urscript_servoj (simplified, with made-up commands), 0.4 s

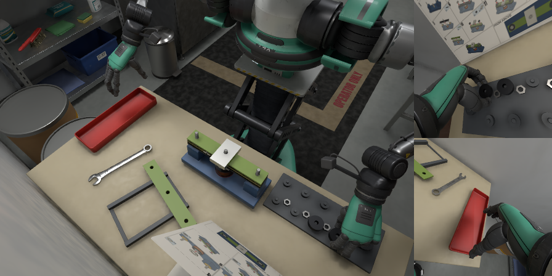R joints 87 102 -79 139 -117 64 -125, 404 -341 956, 0 2 -100, 98 -19 -1, 96, tips 15 -12 123, 21 106 124, 4 106 125, -13 107 122, -28 104 102. L joints 109 99 -115 125 50 -55 56, 436 411 871, 0 0 -100, -96 -29 0, 33, tips 15 -21 125, 24 -69 125, 6 -69 126, -10 -42 56, -22 -42 51. Torso joints 230. Base. Camera 772 282 1542, -46 -38 -80, -60 80 -3
right: servoj([1.5120, 1.7819, -1.3712, 2.4245, -2.0446, 1.1238, -2.1767])
right: rq_move(0)
right: set_thumb([0.015, -0.012, 0.123])
right: set_index([0.021, 0.106, 0.124])
right: set_middle([0.004, 0.106, 0.125])
right: set_ring([-0.013, 0.107, 0.122])
right: set_little([-0.028, 0.104, 0.102])
left: servoj([1.8981, 1.7351, -2.0016, 2.1794, 0.8717, -0.9618, 0.9768])
left: rq_move(167)
left: set_thumb([0.015, -0.021, 0.125])
left: set_index([0.024, -0.069, 0.125])
left: set_middle([0.006, -0.069, 0.126])
left: set_ring([-0.010, -0.042, 0.056])
left: set_little([-0.022, -0.042, 0.051])
set_torso([0.230])
set_base([0.000, 0.000, 0.0000])

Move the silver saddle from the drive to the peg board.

right: servoj([1.5116, 1.7811, -1.3716, 2.4229, -2.0444, 1.1232, -2.1774])
left: servoj([1.9392, 1.7058, -1.8834, 2.2641, 0.9769, -1.1093, 0.9564])
left: rq_move(107)
left: set_thumb([0.015, -0.008, 0.124])
left: set_index([0.024, -0.084, 0.125])
left: set_middle([0.006, -0.084, 0.126])
left: set_ring([-0.010, -0.040, 0.062])
left: set_little([-0.021, -0.040, 0.056])
set_base([0.000, 0.000, -0.0001])
